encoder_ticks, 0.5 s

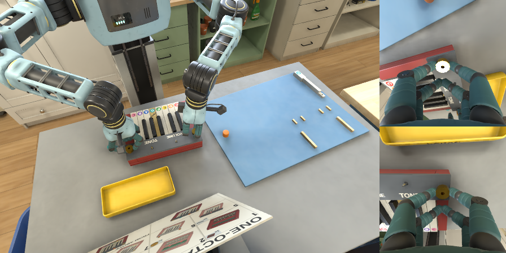R joints 96 41 -108 92 -81 79 -31, 485 -184 68, -11 2 -99, -17 -99 0, 18, tips 19 -17 130, 19 17 131, -19 4 127, -19 -7 127. L joints 79 13 -84 66 -93 85 24, 534 14 68, -8 -14 -99, 89 -47 0, 18, tips 18 17 131, 19 -17 131, -19 -6 127, -19 5 127. Torso joints 699. Base. Camera 922 -153 630, -57 24 -79, 45 89 -5
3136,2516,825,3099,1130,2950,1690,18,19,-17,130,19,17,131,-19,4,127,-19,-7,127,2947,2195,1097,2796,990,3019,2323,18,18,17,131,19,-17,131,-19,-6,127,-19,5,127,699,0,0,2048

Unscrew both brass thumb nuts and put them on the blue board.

3141,2509,818,3109,1053,2980,891,4,18,-2,124,19,-9,119,-19,-10,119,-19,7,119,2928,2228,1111,2890,849,2973,3235,3,19,0,123,19,10,118,-19,8,119,-19,-9,119,700,0,0,2048
